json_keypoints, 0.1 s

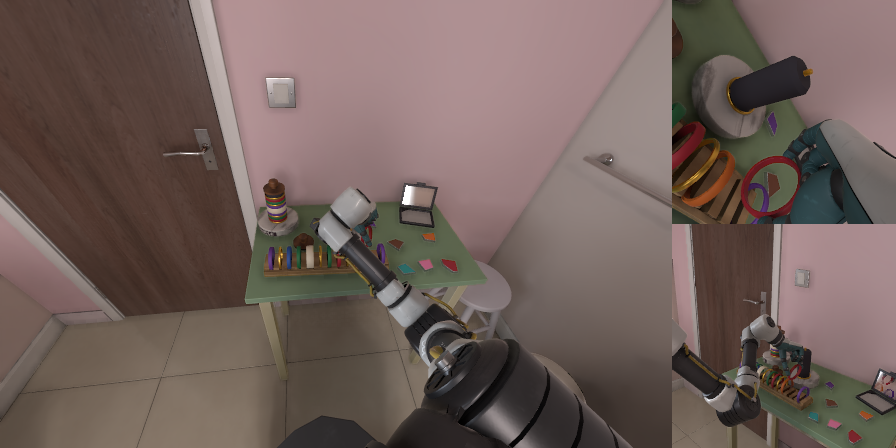R 432 -515 133, -26 -35 -90, 79 -61 1, 42, tips 15 8 125, 15 86 125, 6 44 65, -10 41 57, -22 41 52. Head -41 38. Camera 90 -62 650, 55 -52 -66, -66 -75 4
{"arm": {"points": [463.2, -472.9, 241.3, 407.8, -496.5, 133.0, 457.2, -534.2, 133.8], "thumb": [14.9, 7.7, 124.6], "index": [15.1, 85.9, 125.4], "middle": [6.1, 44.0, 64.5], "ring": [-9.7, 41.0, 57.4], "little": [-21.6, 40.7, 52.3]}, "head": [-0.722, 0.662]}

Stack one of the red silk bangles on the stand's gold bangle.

{"arm": {"points": [465.4, -497.6, 272.6, 429.0, -511.0, 156.6, 467.0, -539.8, 157.7], "thumb": [16.1, 24.2, 123.4], "index": [16.2, 69.9, 124.6], "middle": [6.1, 43.9, 63.6], "ring": [-9.8, 41.2, 56.9], "little": [-21.4, 41.4, 51.4]}}
